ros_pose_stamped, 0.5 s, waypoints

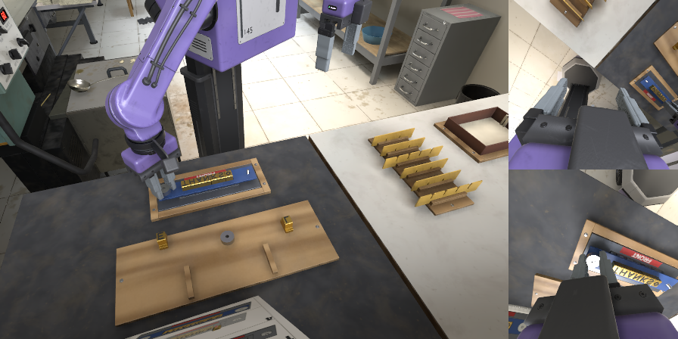R 279 -488 36, 0 0 -100, -7 100 0, 24. L 415 -82 231, 0 0 -100, 0 -100 0, 94. Base. Camera 720 -665 526, -48 51 -71, 73 68 -1
right_pose: {position: {x: 0.2791, y: -0.4878, z: 0.0360}, orientation: {x: -0.033, y: 0.999, z: 0.000, w: 0.002}}
right_gripper: {position: 0.0243}
left_pose: {position: {x: 0.4154, y: -0.0821, z: 0.2306}, orientation: {x: 1.000, y: 0.001, z: 0.000, w: 0.000}}
left_gripper: {position: 0.0940}
base: {forward: 0.0000, left: 0.0000, turn_left: 0.000}

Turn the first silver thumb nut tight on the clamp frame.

right_pose: {position: {x: 0.2792, y: -0.4881, z: 0.0498}, orientation: {x: -0.047, y: 0.999, z: 0.000, w: 0.001}}
right_gripper: {position: 0.0383}
left_pose: {position: {x: 0.4156, y: -0.0822, z: 0.2306}, orientation: {x: 1.000, y: 0.001, z: 0.000, w: 0.000}}
